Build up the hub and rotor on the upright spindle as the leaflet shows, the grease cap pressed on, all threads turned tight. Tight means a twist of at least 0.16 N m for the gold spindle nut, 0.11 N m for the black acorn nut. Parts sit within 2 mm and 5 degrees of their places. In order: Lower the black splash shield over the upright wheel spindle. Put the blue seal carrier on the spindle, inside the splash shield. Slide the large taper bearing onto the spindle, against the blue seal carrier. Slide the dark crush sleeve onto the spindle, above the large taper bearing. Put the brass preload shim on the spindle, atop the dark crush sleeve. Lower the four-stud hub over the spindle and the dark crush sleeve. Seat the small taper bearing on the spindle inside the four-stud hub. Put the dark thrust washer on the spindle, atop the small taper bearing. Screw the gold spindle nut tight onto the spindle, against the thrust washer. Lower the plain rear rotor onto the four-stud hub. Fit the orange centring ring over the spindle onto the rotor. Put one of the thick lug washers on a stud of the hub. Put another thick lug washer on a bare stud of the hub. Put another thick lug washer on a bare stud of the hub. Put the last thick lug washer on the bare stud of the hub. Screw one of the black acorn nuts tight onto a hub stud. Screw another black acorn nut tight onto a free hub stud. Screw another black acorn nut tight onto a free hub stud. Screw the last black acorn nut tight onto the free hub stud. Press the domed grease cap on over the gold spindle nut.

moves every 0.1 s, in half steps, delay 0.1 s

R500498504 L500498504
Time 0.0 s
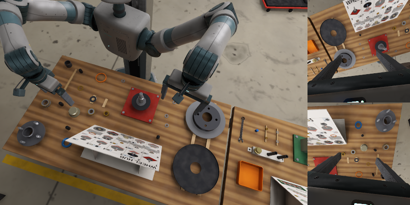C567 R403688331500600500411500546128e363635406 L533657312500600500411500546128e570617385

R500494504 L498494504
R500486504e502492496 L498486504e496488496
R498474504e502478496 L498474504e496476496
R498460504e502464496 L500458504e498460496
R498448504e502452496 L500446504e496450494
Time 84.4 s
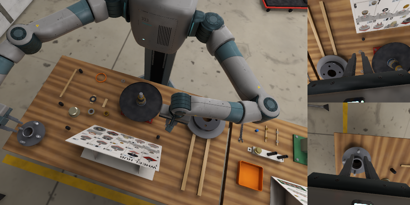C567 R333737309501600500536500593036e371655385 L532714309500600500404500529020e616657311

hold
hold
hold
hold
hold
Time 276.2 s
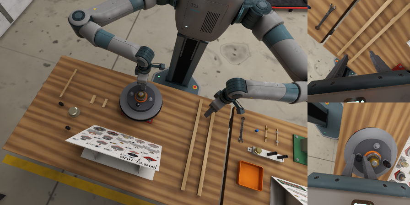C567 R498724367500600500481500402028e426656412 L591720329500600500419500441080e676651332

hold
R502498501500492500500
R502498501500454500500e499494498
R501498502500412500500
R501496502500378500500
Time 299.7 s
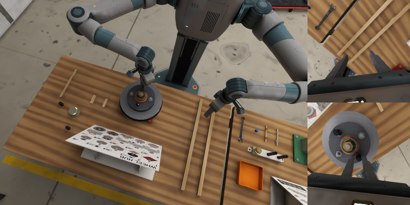C567 R499724367499600500446499584028e427650411 L591720329500600500419500441080e676651332

hold
R501498502500490500472
hold
hold
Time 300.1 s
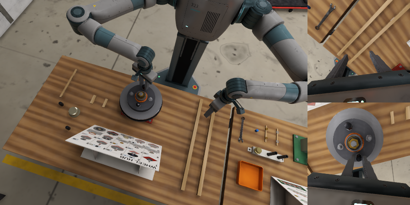C567 R498724367499600500425499566018e427650411 L591720329500600500419500441080e676651332

hold
R501498502500508500500
R501498502500548500500e501498498
R501498502500592500500
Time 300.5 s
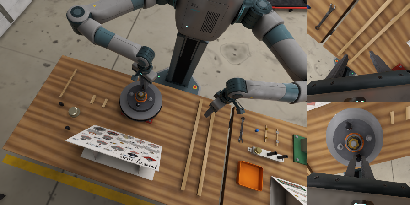C567 R498724367499600500426499567018e427650411 L591720329500600500419500441080e676651332

R501498502500628500500
R501498502500646500500e501502498
R501498502500652500500
R501498502500654500500
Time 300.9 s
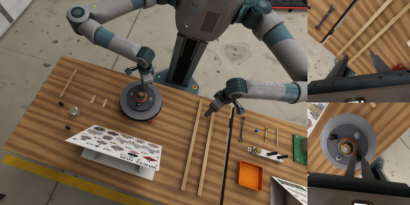C567 R498724367499600501482499598018e427650411 L591720329500600500419500441080e676651332

R501498502500654500500
R501498502500656500500
R501498502500656500500e502506499
R501498502500656500500
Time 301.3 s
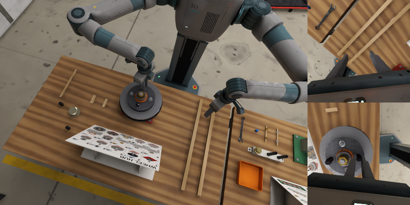C567 R498724367500600501569499573018e427652411 L591720329500600500419500441080e676651332

R501498502500656500500
R501498502500656500500
R502498501500656500500e500504500
R502498501500656500500
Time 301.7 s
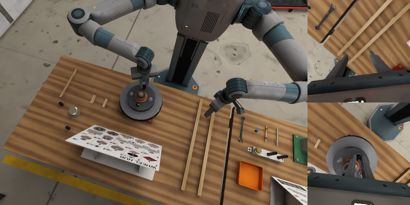C567 R498724367501600501600499498018e426653412 L591720329500600500419500441080e676651332

R502498501500656500500
R502498501500654500500
R501498502500652500500
R501498502500642500500e502508499
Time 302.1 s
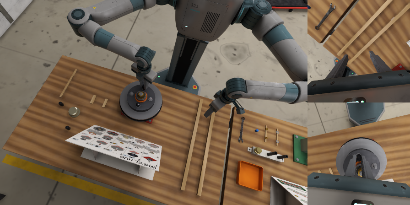C567 R499724367501600500573500432018e426654412 L591720329500600500419500441080e676651332

R501498502500604500500
hold
hold
hold
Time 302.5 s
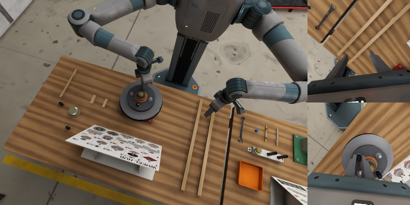C567 R499724367501600500528500404018e426655412 L591720329500600500419500441080e676651332

hold
hold
R501498502500504500510
hold
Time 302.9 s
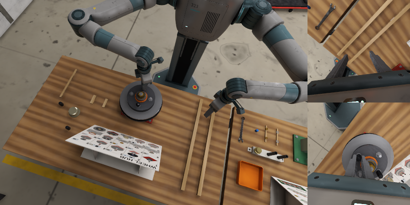C567 R499724367501600500527500404019e426655412 L591720329500600500419500441080e676651332

hold
hold
R501496502
R501486502
R501472502
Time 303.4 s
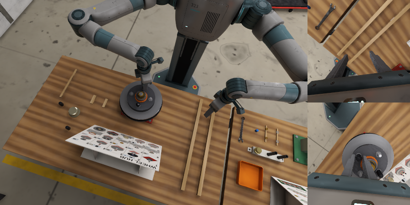C567 R498724367501600500526500403028e426655412 L591720329500600500419500441080e676651332

R501456502
R501448502
R503456503
R502472501
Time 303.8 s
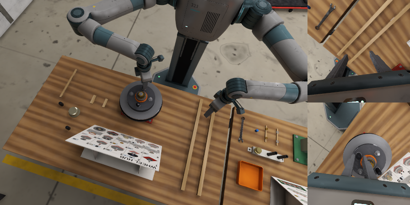C567 R498718367501600500526500403028e426651412 L591720329500600500419500441080e676651332

hold
hold
hold
B500499500
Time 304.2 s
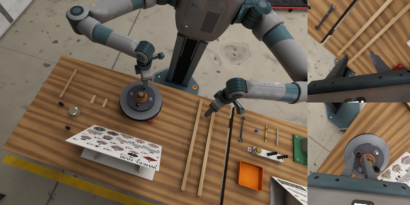C567 R499715367501600500526500403028e426650412 L591720329500600500419500441080e676651332

B505492501
B513480501
B521467501
B526458502
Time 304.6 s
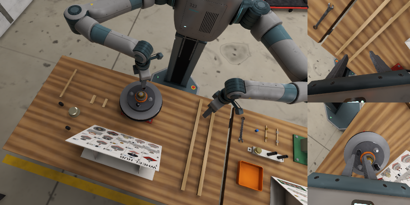C567 R492715365500600500526500403028e418650409 L585720327499600500419499441080e668651330

B528455502
B526459501
B519470501
B510485501
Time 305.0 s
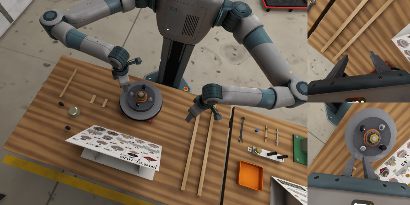C567 R471716359502600500526500404028e402650404 L564720322501600500420501441080e652651326

hold
hold
hold
R494502500
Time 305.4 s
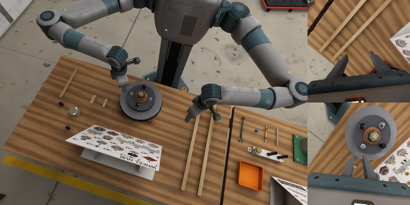C567 R472715359500600500527500404028e398650403 L565719322500600500420500440080e649651325

hold
hold
hold
hold
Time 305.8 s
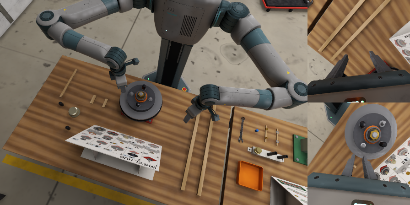C567 R470716358501600500527500404028e397650403 L563720321500600500420500440080e648651325

hold
hold
hold
R494500500500494500506
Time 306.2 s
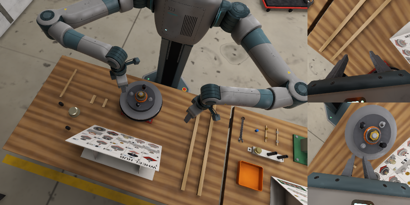C567 R470715359501600500527500404028e398650403 L563720322500600500420500440080e648651325

R468510484500468500500
R438522468500436500500
R409534452500414500500
R389540441500402500500
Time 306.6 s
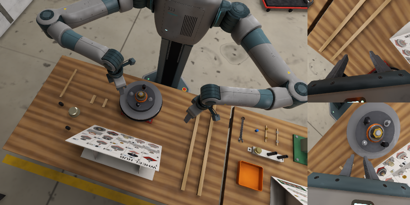C567 R463718354501600501550500413034e396652406 L563720322500600500420500440080e648651325

R379544436498398501500
R376544434498396501500e486508529
R374546433498396501500
R371544432498394501500
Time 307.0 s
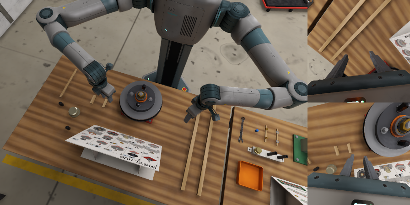C567 R447724346501600501584500446034e393654411 L563720322500600500420500440080e648651325

R371546430496392501500
R371546430496392501500
R371546430496392501500
R373546431497394503500
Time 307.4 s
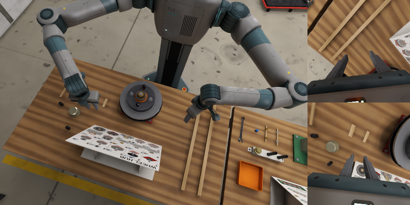C567 R424733333501600501600499508034e393656412 L563720322500600500420500440080e648651325

R376544432496396501500
R376544432497396503500
R381542435498396501500
R390538439499396502500
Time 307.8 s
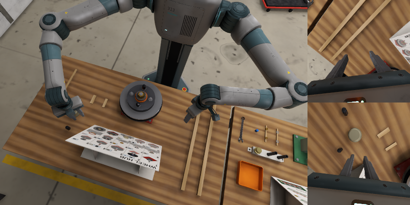C567 R407739324501600501584499554034e395659408 L563720322500600500420500440080e648651325

R404534445498396501500
R420526455496394501500
R442518467496410501500
R467510481497440503500
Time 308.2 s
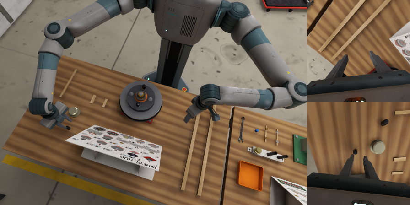C567 R391745316501600501543499590034e401662400 L563720321500600500420500440080e648651325

R487502491
hold
hold
hold
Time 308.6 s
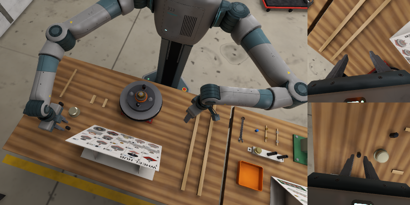C567 R388746314500600500525500597034e403663397 L563720322500600500420500440080e648651325

R502498501500500500500
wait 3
R503516503500516500500
R506534505500530500500
R506550505500530500500
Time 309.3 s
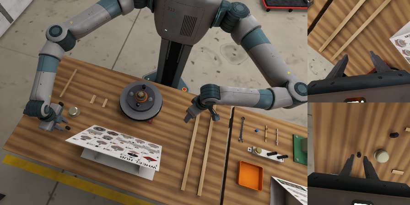C567 R388746314500600500526500597034e403663397 L563720322500600500420500440080e648651325

R505552503
R503546503
R503536503
R503520503
